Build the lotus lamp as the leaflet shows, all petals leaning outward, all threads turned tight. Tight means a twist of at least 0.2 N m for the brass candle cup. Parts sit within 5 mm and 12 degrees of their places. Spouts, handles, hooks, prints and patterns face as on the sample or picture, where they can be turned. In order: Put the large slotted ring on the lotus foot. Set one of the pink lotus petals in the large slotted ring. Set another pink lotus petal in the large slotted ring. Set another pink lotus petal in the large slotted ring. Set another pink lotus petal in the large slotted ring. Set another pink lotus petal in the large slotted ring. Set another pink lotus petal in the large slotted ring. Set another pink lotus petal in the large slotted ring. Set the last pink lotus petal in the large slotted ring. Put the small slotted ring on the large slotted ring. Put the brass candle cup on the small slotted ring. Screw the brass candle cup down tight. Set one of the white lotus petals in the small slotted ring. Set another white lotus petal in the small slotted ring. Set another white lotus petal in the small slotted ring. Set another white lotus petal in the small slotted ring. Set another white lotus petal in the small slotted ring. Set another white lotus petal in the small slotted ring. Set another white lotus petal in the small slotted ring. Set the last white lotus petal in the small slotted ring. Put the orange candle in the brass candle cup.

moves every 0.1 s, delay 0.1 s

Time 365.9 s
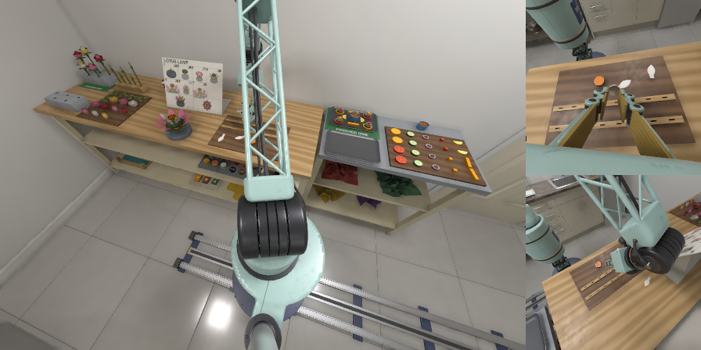C554 R481659471485576436411518543025e499523432

R485509515485494518500
R485511514486494517500
R486514512488495515500
R488521510490496511500
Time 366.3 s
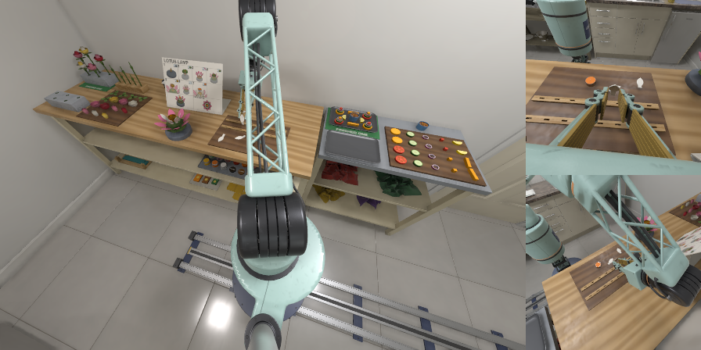C554 R476663478477559423405504531025e500550443

R492524506493498507500
R495522502
R499515499499501502500
hold
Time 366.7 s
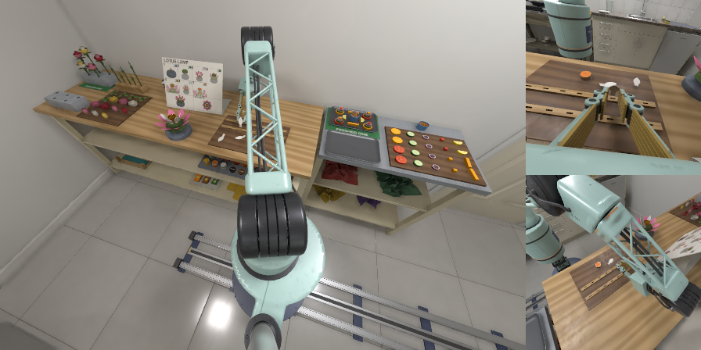C554 R474671479475552418404499529025e500566447

hold
hold
hold
hold
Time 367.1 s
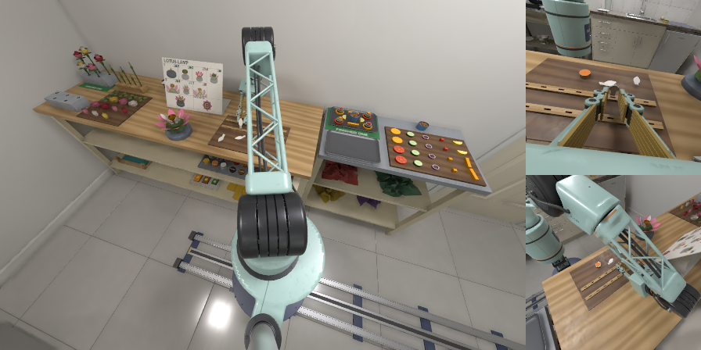C554 R474671479474552419405499530025e500565447

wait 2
R499502500
R499503500
R499504499501501500500
R499505499
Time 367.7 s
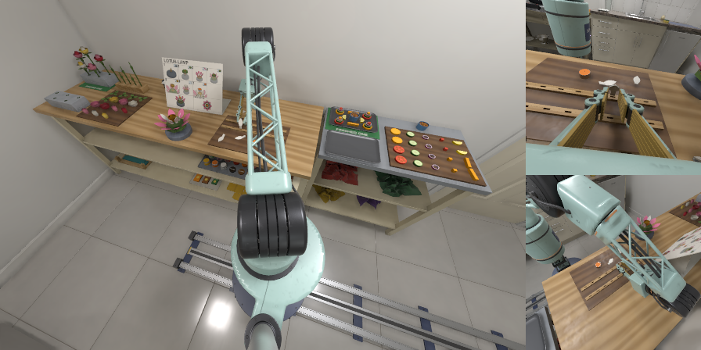C554 R473672479474552419405499530025e500566447

R499505500
R500505501501500499500
R500504500
R500505499
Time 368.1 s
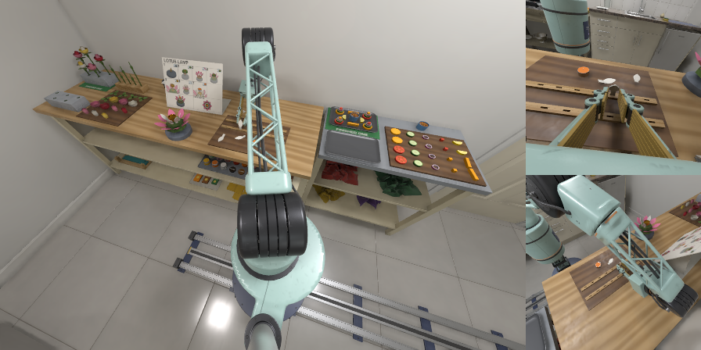C554 R473674479474553420405499531025e500566447

R500505500
R500504500
R500503500
R500502500
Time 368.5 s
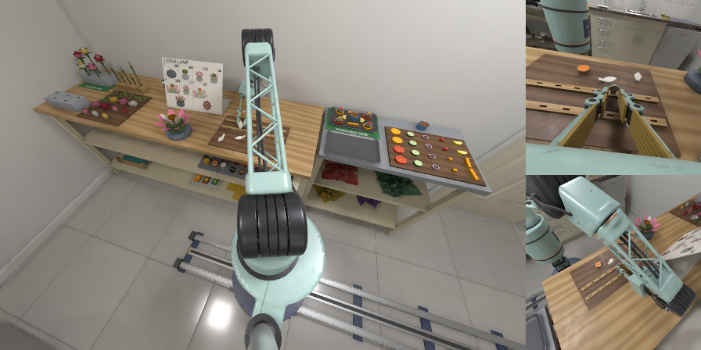C554 R473676479474554420405499530025e500567447

hold
hold
R500500500
hold
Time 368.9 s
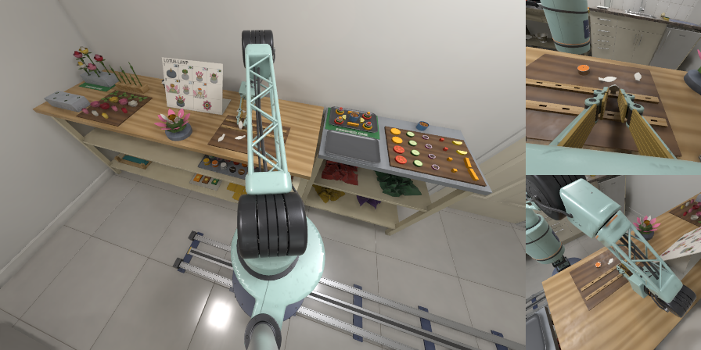C554 R473676479474553419405499530025e500567448

R500500500500500500500
hold
R500500500499500500510
R500500500500500500507
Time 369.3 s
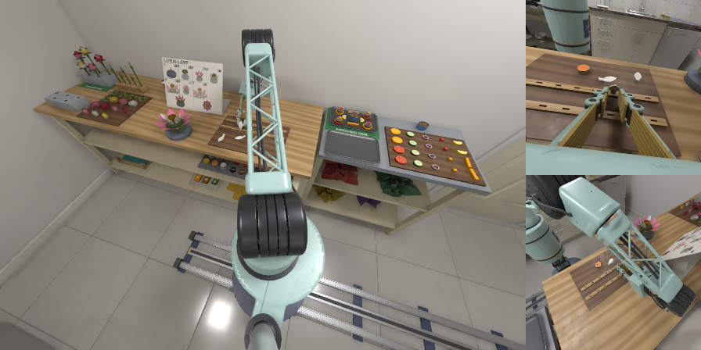C554 R473676479474553419405499530025e500567448

hold
hold
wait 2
R500499501
R502494507
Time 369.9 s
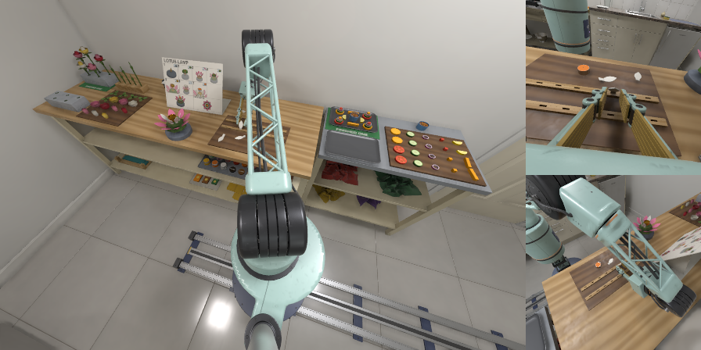C554 R473676479474553420405499530033e500567448

R504489511500502499507
R505485512499507496500
R504484509497514490500
R504489504494524482500
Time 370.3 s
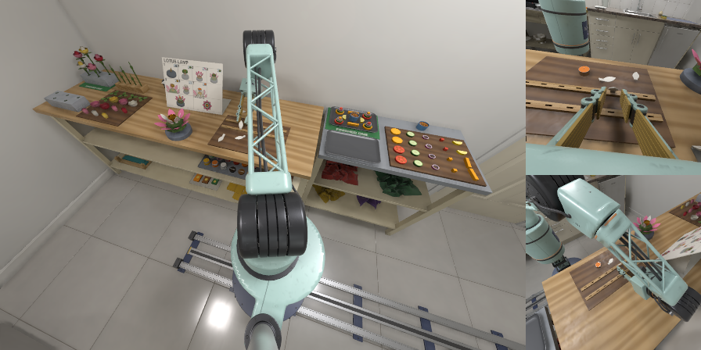C554 R475671483471554421407504537040e503566447

R503495499492532476500
R503497498491536474500
R502496498492537473500
R502496498493537473500
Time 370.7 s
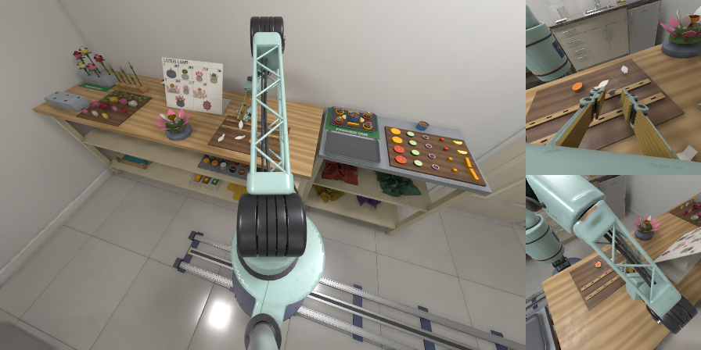C554 R476668483454558433446542573040e511551443

R501495497493536473500
R501496497493536472500
R500496497493536472500
R500494497493535472500
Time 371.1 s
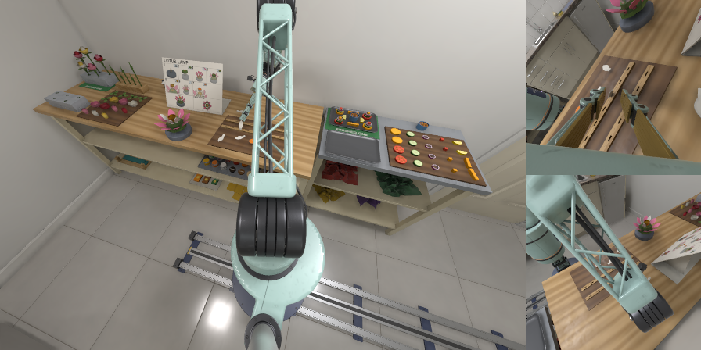C554 R476667482448568449501561580040e515529435

R500495498493534473500
R499496498493532474500
R498496498493530475500
R498497499493529476500
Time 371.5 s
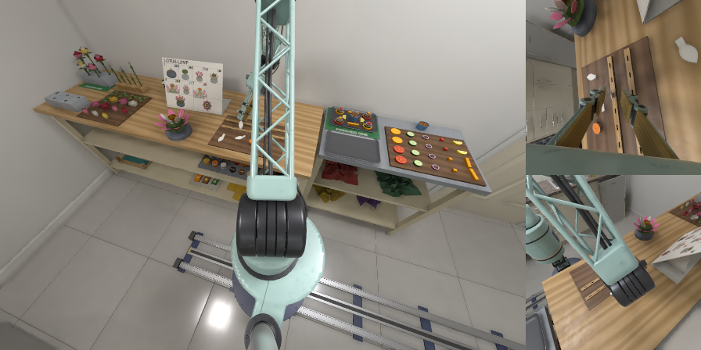C554 R476666481455582464559558557040e510512426

R498497498493528477500
R497498499494527478500
R497498499494526479500
R497499499494525480500
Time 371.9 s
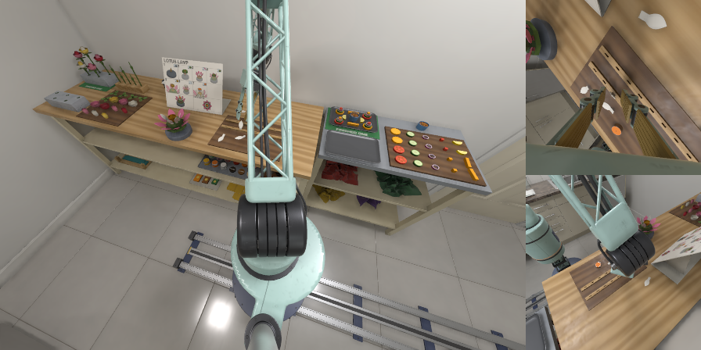C554 R475664480469590471590538520040e502504421

R498500500494525480500
R497501499494525480500
R498502499495522483500
R498503500496517487500
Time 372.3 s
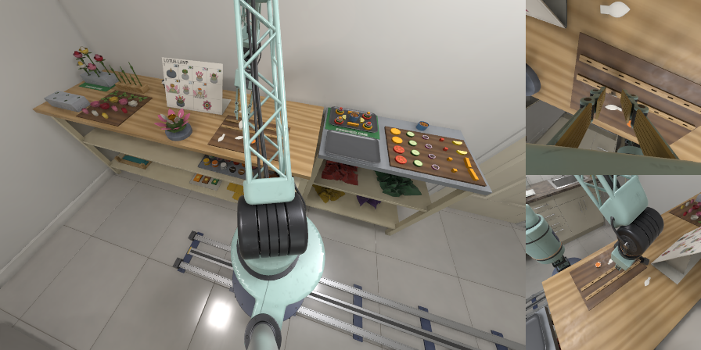C554 R473665480484594471598511482040e494503419

R500502500497510492500
R499501500
hold
hold
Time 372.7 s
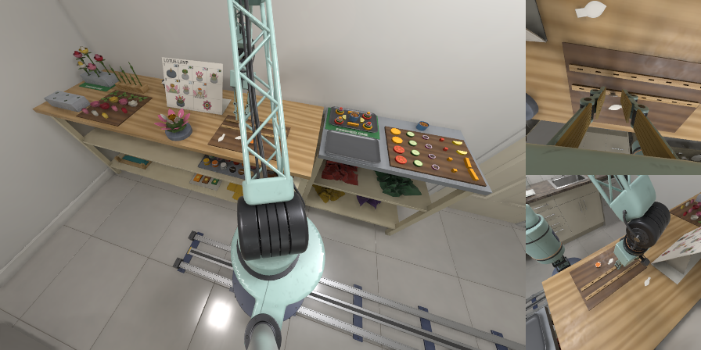C554 R473665480489595470595501470040e492504420

hold
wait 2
R500505499
R500510498
R500513497
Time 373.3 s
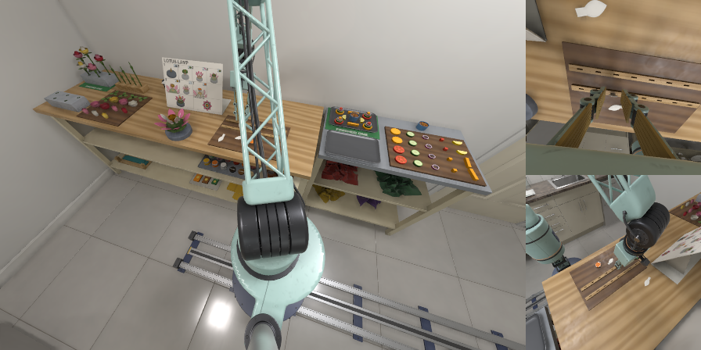C554 R473667479489595470595501470040e492505421

R500513497
R499510497
R499508498
hold
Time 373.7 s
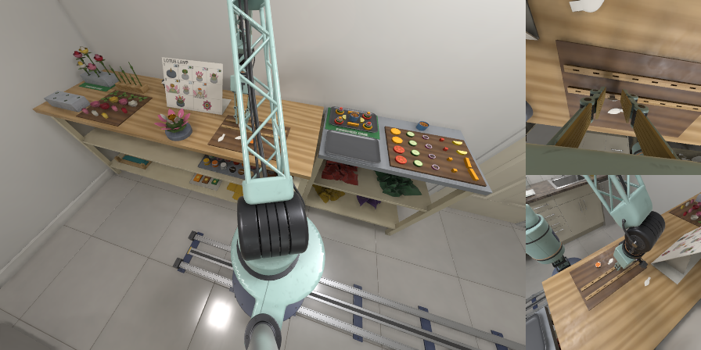C554 R473672478489595469595501470040e492507422

R500501500501500500461
hold
hold
hold
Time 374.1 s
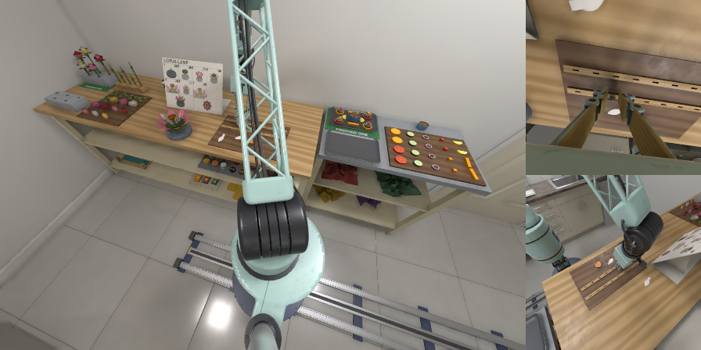C554 R473672478489595470595501470026e492507422

hold
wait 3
R501499501
R501493501
R500484501
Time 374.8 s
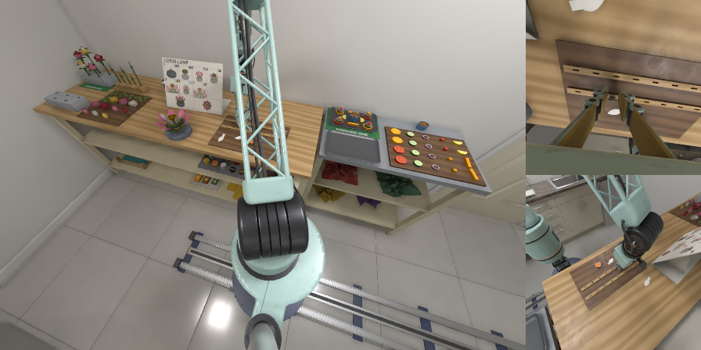C554 R473671478489595470595501470026e492507421

R494474501
R487467501500498500500
R473462501500494500500
R460460501500489500500
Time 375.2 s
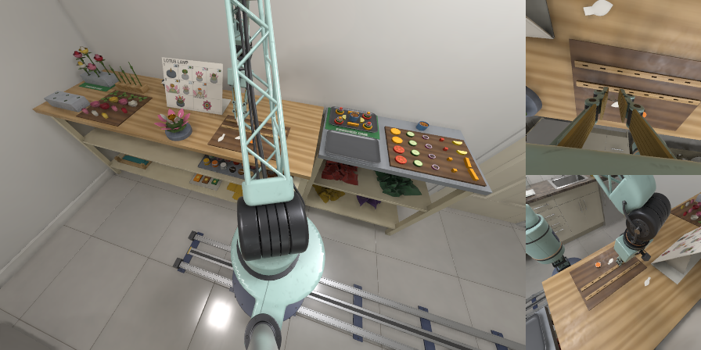C554 R467658479490595471596502473026e489499416

R448464500500484500500
R442469500501480500500
R438476500502478501500
R436479499502478501500
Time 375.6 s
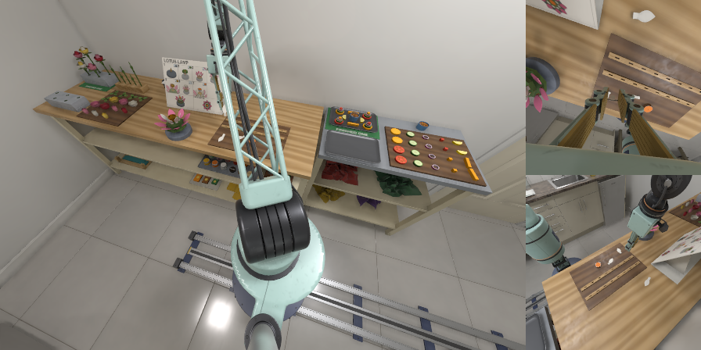C554 R445644479498596472600502500025e473496410

R435483499502478501500
R434486499502478502500
R434490499502478502500
R434492499502478502500
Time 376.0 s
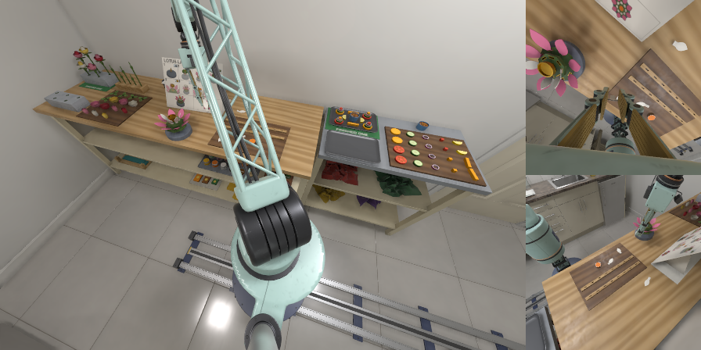C554 R418637479506597475595502532025e455499406

R434495499502478502500
R433497499502478502500
R433502499503478502500
R433505498503479502500
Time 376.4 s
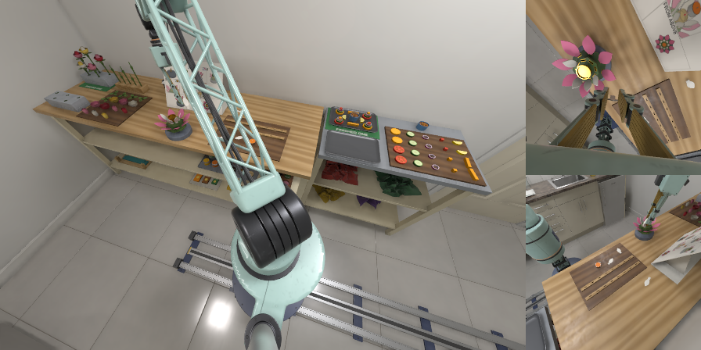C554 R390635479513597480580502560025e437508403

R435510498502482502500
R440515499502486501500
R455523500502492501500
R471527500501496502500
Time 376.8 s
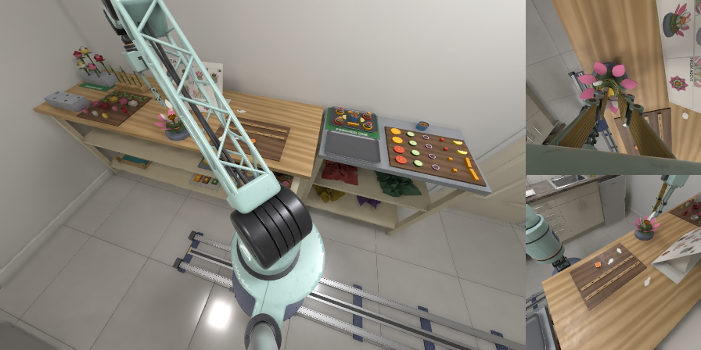C554 R366641479517598486566500575025e421522402

R487524500
R496518501
R500509501
R501504500
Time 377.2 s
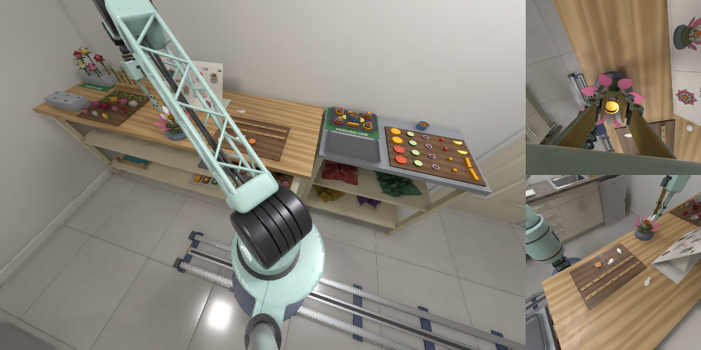C554 R362649479515598486565501576025e418526403

hold
R500500500
hold
hold
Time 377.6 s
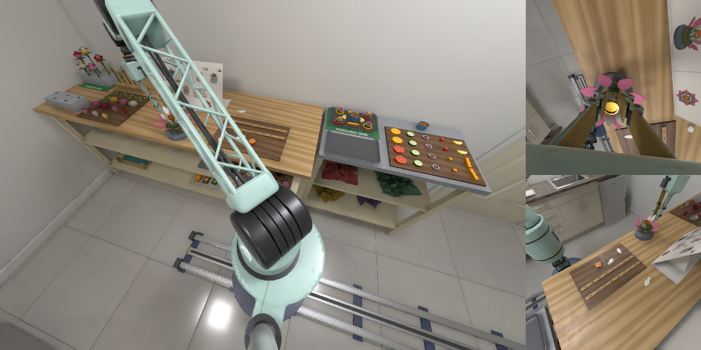C554 R363649479515598486565501576025e418526403

hold
R501501500500501500500
R501503500501502501500
R501504500501502501500
R501504500500502501500
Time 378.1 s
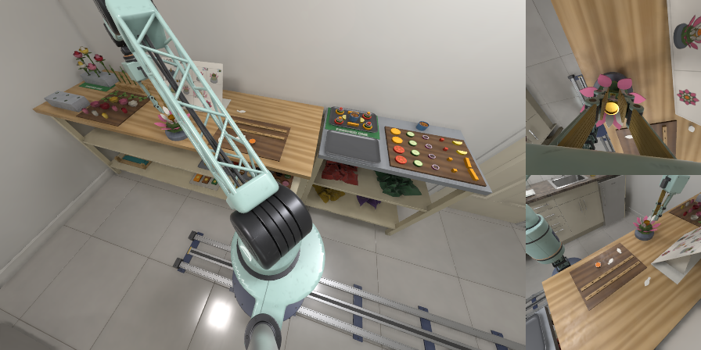C554 R363650479514598486566501575025e419525403

R501505500
R501505500
R500505500
R500505500
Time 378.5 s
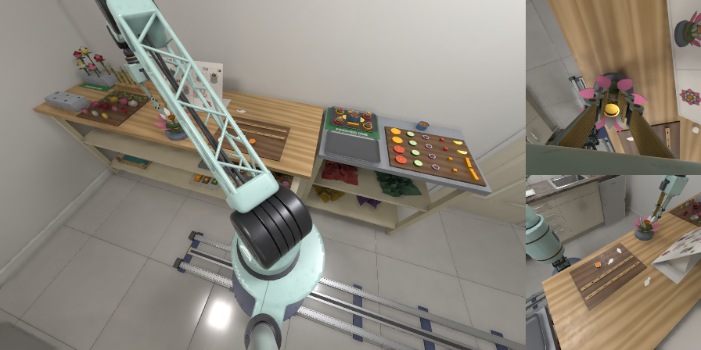C554 R363651479513598486567502574025e419526404

R500506500
R500507500
R500500500500500500500
R500500500501500500500
